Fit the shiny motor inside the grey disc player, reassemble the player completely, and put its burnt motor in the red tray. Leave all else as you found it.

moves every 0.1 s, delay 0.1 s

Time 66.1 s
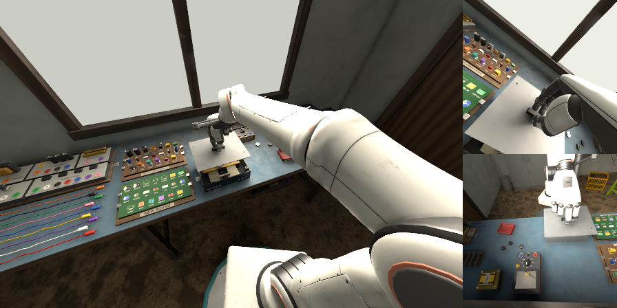C546 R481615377500600500464500593008t521551676i534580678m509581678r486560580l469560573e539532255 E504545

R482497542
R481501544
R480506546
R481516543
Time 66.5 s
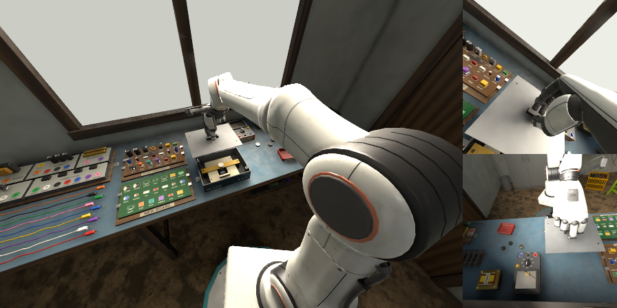C546 R473615395501600499464502593008t521551676i534580678m509581678r486560580l469560573e531534274 E504545

R484528537
R488537527
R492540517
R496537509
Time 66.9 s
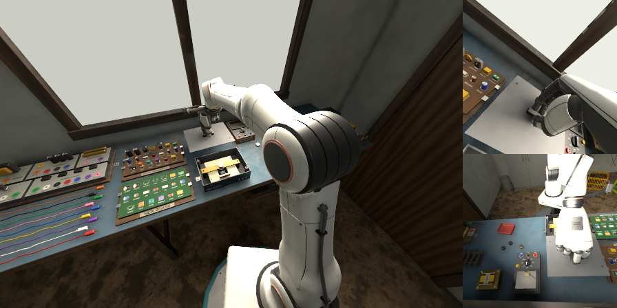C546 R466627412501600498464502593008t521551676i534581678m509581678r486560580l469560573e523541291 E504545

R499532504
R500525501
R501519500
R501511499
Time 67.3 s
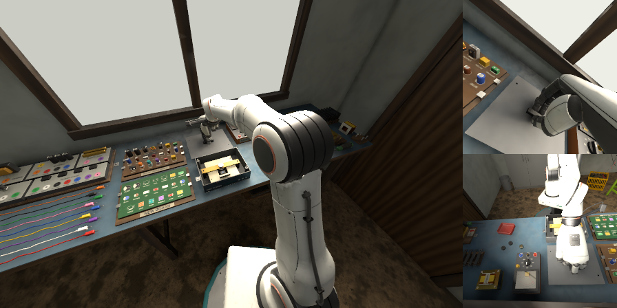C546 R464642415501600499464501593008t521551676i534580678m509581678r486560580l469560573e521544297 E504545

R501503499
hold
hold
hold
hold
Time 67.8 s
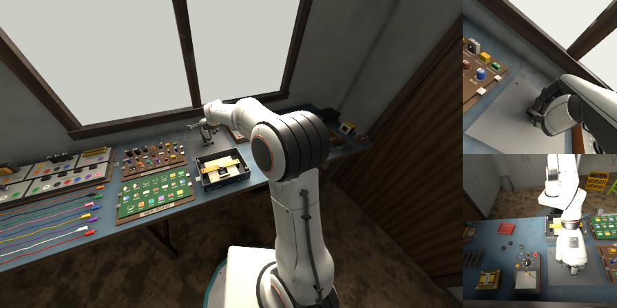C546 R464646415500600500464500593008t521551676i534580678m509581678r486560580l469560573e520544298 E504545

hold
R501497498
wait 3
R500499500
R500500500
R501501499
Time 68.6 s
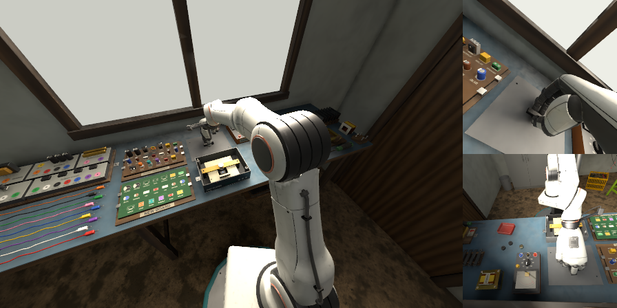C546 R464646415500600500464500593008t521551676i534580678m509581678r486560580l469560573e520544298 E504545

R501501499
R501500499
R501500499
R501501499
R501498499
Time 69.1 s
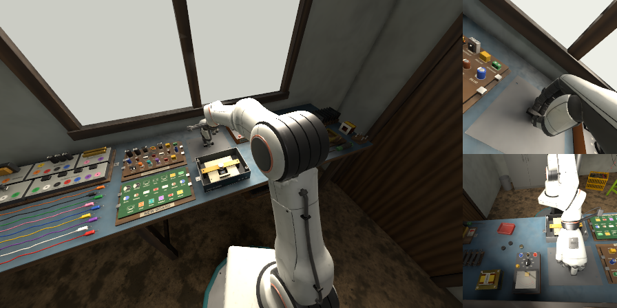C546 R464647415500600500464500593008t521551676i534580678m509581678r486560580l469560573e520545298 E504545

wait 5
Rt503521493i497489496r500501499
Rt501510497i499495498m499495497r500501500
Rt500499500i501500500m500501500r500499500
Ri500501500r500499500
Rt500499500i500502500m500502500
R501498499t500499500i500502500m500502500
R501495499t500497500i500504500m500504500
